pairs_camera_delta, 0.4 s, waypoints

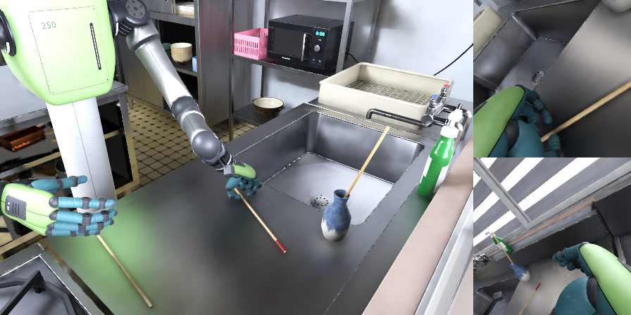R -258 64 619, 69 -8 72, 69 37 -62, 96, tips 15 -12 123, 21 106 124, 4 106 125, -13 107 122, -28 104 102. L 19 120 1001, -2 86 51, -90 21 -39, 8, tips 17 -31 106, 18 -63 108, 6 -44 72, -10 -41 64, -21 -40 58. Camera 1418, 1 -86 -51

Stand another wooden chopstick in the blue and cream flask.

R: position x=+0 y=+0 z=+0 | L: position x=+37 y=+42 z=-66 rotation rx=+0.1 ry=+0.4 rz=+0.1 grip=+1 thumb thumb_x=+0 thumb_y=+0 thumb_z=+0 index index_x=+0 index_y=+0 index_z=+0 middle middle_x=+0 middle_y=+0 middle_z=+2 ring ring_x=+0 ring_y=+0 ring_z=+1 little little_x=+0 little_y=+1 little_z=+1
